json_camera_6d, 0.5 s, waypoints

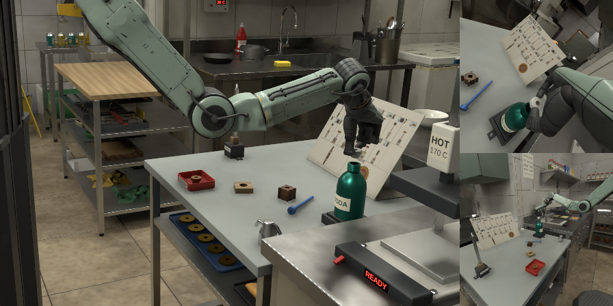R 334 1 1473, -1 94 35, 58 -28 77, 14, tips 23 33 129, 23 78 130, 8 54 76, -13 51 67. Base. Camera 663, 4 -95 -31
{"arm": {"position": [0.334, 0.001, 1.473], "rotation": [-0.813, -0.209, 0.543, 0.582, -0.276, 0.765], "gripper": 0.014, "thumb": [0.023, 0.033, 0.129], "index": [0.023, 0.078, 0.130], "middle": [0.008, 0.054, 0.076], "ring": [-0.013, 0.051, 0.067]}, "base": [0.000, 0.000, 0.000]}

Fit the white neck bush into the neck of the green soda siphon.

{"arm": {"position": [0.333, 0.013, 1.476], "rotation": [-0.816, -0.209, 0.539, 0.578, -0.277, 0.768], "gripper": 0.001, "thumb": [0.024, 0.045, 0.123], "index": [0.025, 0.065, 0.125], "middle": [0.008, 0.053, 0.076], "ring": [-0.013, 0.051, 0.068]}, "base": [0.000, 0.000, 0.000]}
